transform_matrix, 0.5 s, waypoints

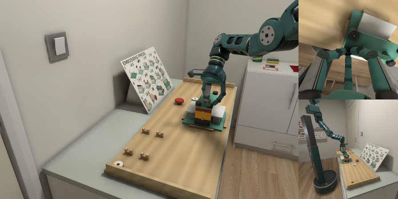R 200 -451 142, 0 0 -100, -70 -71 0, 15, tips 0 -15 152, 14 8 153, -14 8 153. Base. Camera 569 315 528, -13 -90 -42, -99 14 -1
matrix: 0.710 -0.705 0.005 0.200 -0.705 -0.710 -0.003 -0.451 0.006 -0.001 -1.000 0.142; gripper: 0.015; thumb: 0.000 -0.015 0.152; index: 0.014 0.008 0.153; middle: -0.014 0.008 0.153
base: 0.000 0.000 0.000

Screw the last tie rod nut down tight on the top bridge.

matrix: -0.295 -0.956 -0.003 0.200 -0.956 0.295 0.000 -0.450 0.001 0.003 -1.000 0.139; thumb: 0.000 -0.016 0.153
